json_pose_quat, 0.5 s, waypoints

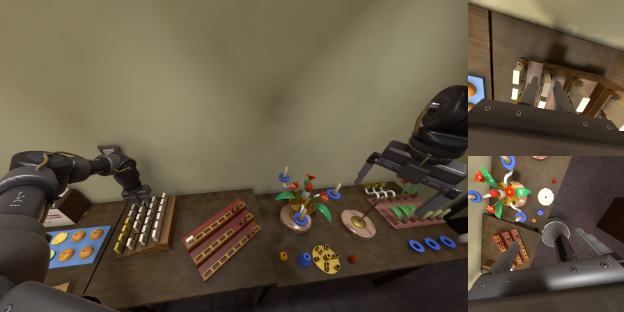R 450 -290 467, 0 0 -100, -59 -80 0, 110. L 495 581 76, 0 0 -100, 36 -93 0, 31. Camera 134 20 774, 76 17 -62, 22 -97 0
{"right": {"position": [0.450, -0.290, 0.467], "rotation": [0.001, -0.950, 0.313, 0.000], "gripper": 0.110}, "left": {"position": [0.495, 0.581, 0.076], "rotation": [0.001, -0.983, -0.185, 0.002], "gripper": 0.031}}

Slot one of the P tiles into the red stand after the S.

{"left": {"rotation": [0.001, -0.983, -0.185, 0.000], "gripper": 0.000}}
